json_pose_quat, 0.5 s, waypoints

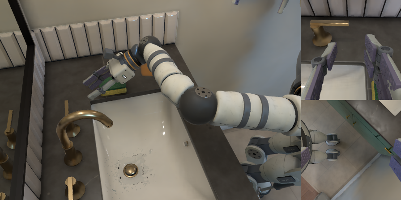R 283 -13 1097, -4 43 -90, 100 -1 -5, 120. L 648 361 890, 58 61 -55, 73 -69 0, 45. Camera 193 767 1475, 34 -58 -74, -86 -51 0
{"right": {"position": [0.283, -0.013, 1.097], "rotation": [0.174, -0.695, -0.683, -0.140], "gripper": 0.120}, "left": {"position": [0.648, 0.361, 0.890], "rotation": [0.189, -0.807, -0.348, -0.438], "gripper": 0.045}}

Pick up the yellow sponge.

{"left": {"position": [0.635, 0.255, 0.895], "rotation": [0.170, -0.826, -0.330, -0.425], "gripper": 0.101}}
